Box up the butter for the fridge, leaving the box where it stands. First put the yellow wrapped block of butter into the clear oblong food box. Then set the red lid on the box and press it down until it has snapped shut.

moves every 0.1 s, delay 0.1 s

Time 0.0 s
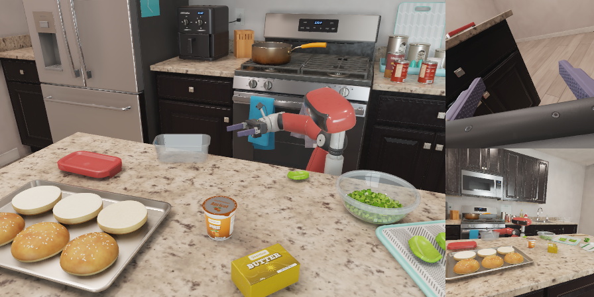C525 R510635592407507465466516593110e595621532

hold
R500498500
R500492500e500492500
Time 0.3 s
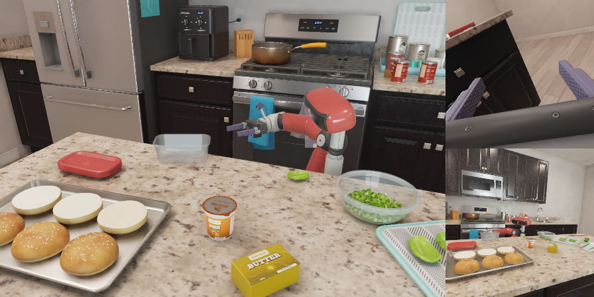C525 R510635592407507465466516593110e595621532

R500484500e500483500
R500477501e500478500
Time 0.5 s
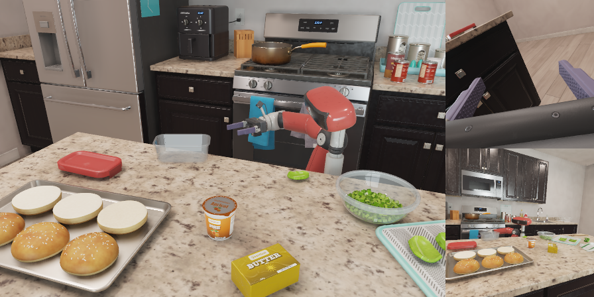C525 R510634592407507465466516593110e595619531

R500473501e500479500
R500476500e500480500
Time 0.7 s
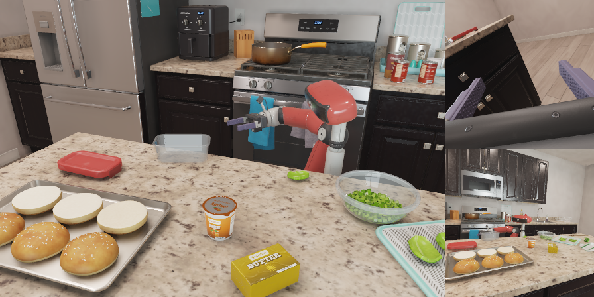C525 R510627592407507465466516593110e595615531

R500480500e500480500
R500481500e500480500
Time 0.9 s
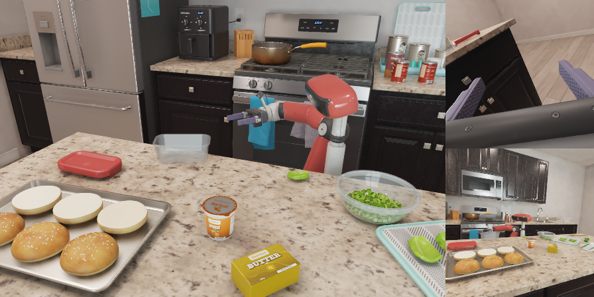C525 R510622592407507465466516593110e595610531

R499480500e500480500
R499479500e500480500
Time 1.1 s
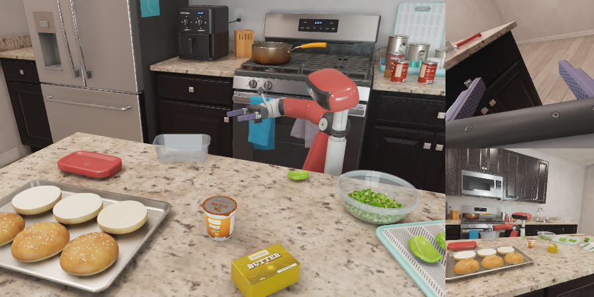C525 R510619592407507465466516593110e595606531

R500481500e500480500
R500485501e500480501
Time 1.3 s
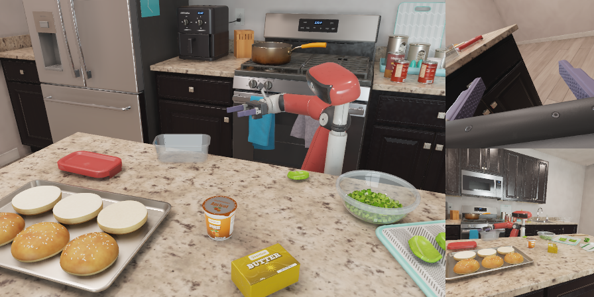C525 R510614592407507465466516593110e595602531

R500491501e499483501
hold
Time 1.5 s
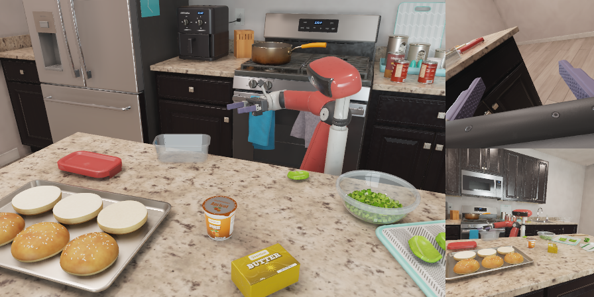C525 R510610592407507465466516593110e595597531

hold
hold
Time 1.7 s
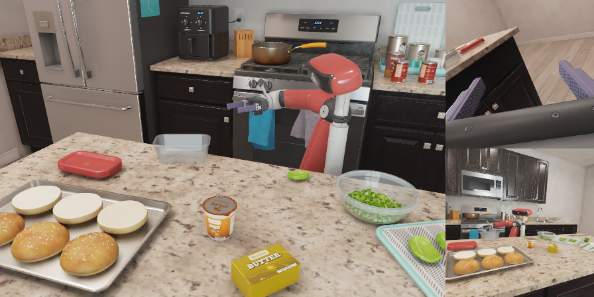C525 R510610592407507465466516593110e595595532

hold
R500499500
R500498495502499502500
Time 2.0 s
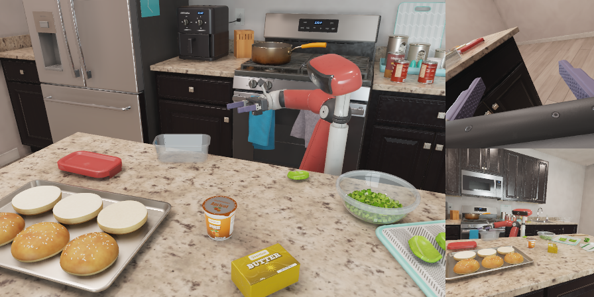C525 R510610592407507465466516593110e595595532

R500496487506496506500
R501493474511492511500
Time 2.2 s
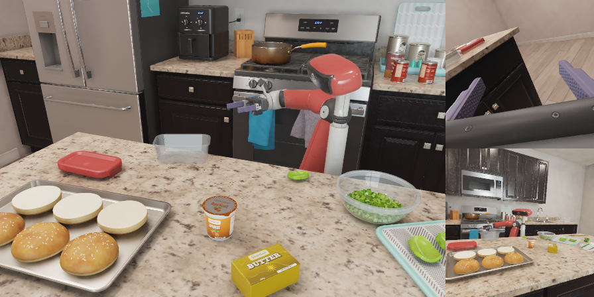C525 R510610591407506465466515593110e595595531

R501489460518488518500
R502486448523484524500
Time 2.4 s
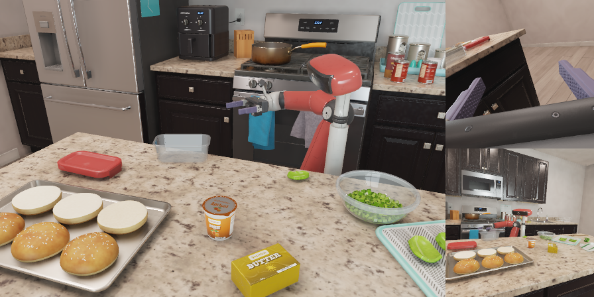C525 R510609586409502460460505591110e598596530

R503485439527481529500
R504486435529480532500
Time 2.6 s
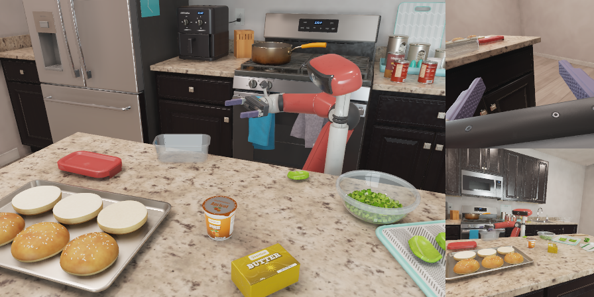C525 R510607578412497452453488587110e603598529

R505486433529480533500
R505487434527479534500
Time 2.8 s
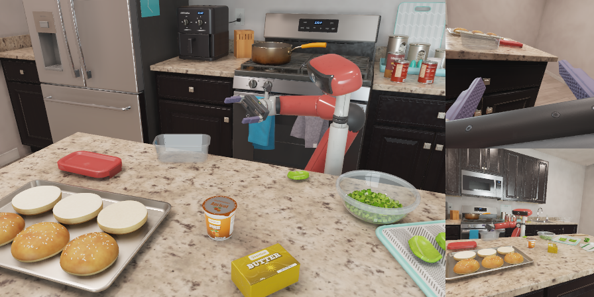C525 R511603560425489435447452570110e607599529

R506488435526479535500
R506489436526479536500
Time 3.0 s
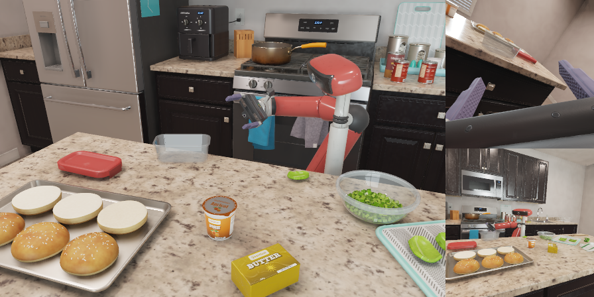C525 R512600545439487422454426549110e610600531

R507491436525479536500
R506492438523479536500
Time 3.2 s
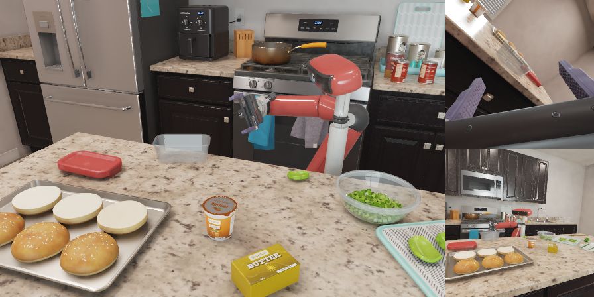C525 R513598535451488414465412532110e611601534

R506493439522478537500
R506494440521478538500
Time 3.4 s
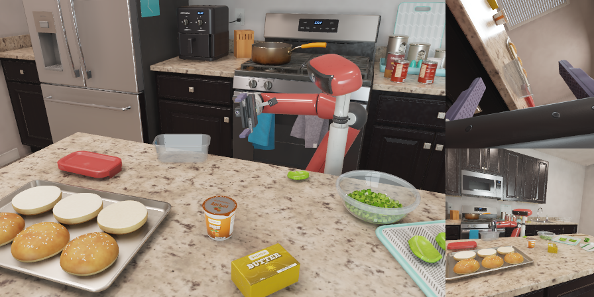C525 R515596517472496404494400506110e610600537

R506495441520477538500
R506495443519477538500
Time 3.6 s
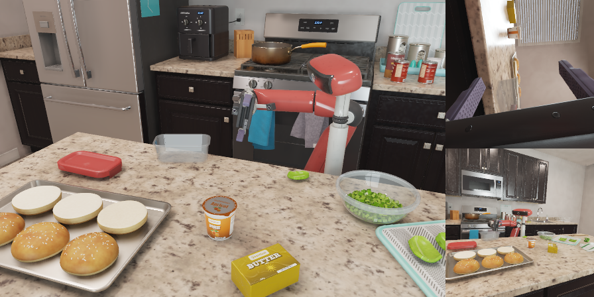C525 R516595504488506401522403491110e606598539

R505496444517477538500
R504496445516476538500
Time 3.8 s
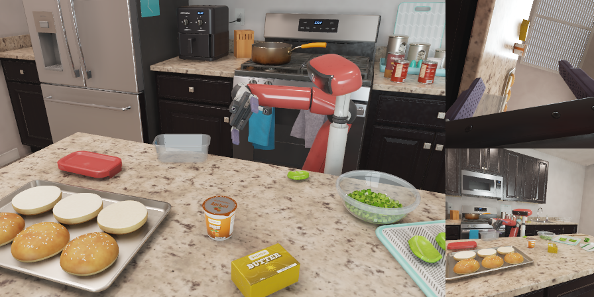C525 R517594491502520402551415484110e602597540

R504496446515475539500
R504497447513475539500
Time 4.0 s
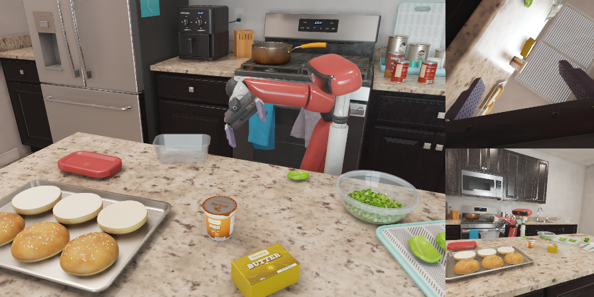C525 R518593482510530405569430485110e595595541

R504497447512474539500
R503496448511474539500
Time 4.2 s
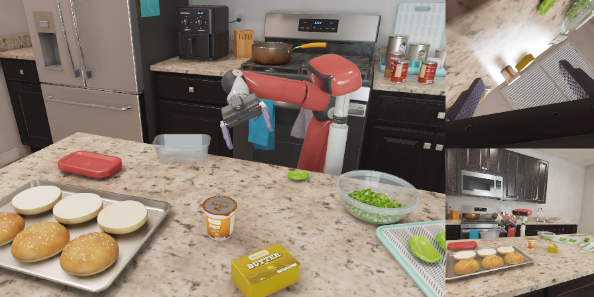C525 R519592467517548414592461497110e588593540

R503496449509474538500
R504496449508474539500
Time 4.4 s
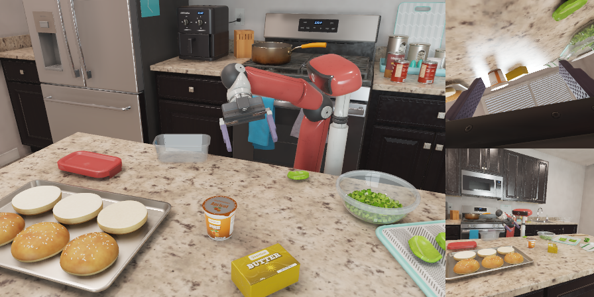C525 R520592455518560422598489514110e579592539

R503497450506473539500
R503496450504473539500
